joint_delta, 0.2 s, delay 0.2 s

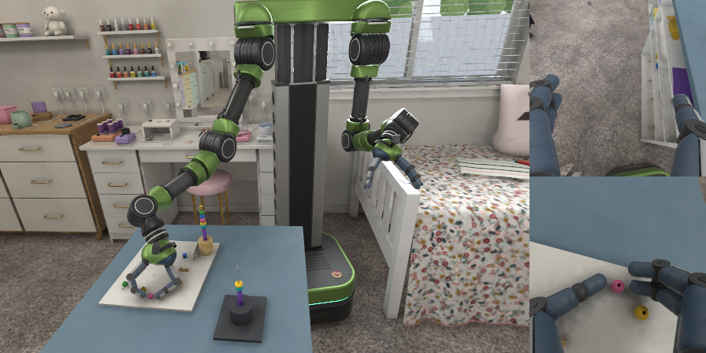R joints 42 34 46 48 -77 14, 673 -581 738, 74 -20 -64, 0 -96 29, 22, tips 0 -20 130, 12 19 131, -12 19 131. L joints 4 -12 134 51 -85 70, 509 141 920, 75 -13 -64, -18 -98 0, 126, tips 0 75 145, 12 -74 147, -12 -74 147. Torso joints 546. Camera 1308 -350 1333, -91 11 -40, 13 99 -3

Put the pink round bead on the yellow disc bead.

R500500498500501500485t500509500i500492500m500492500
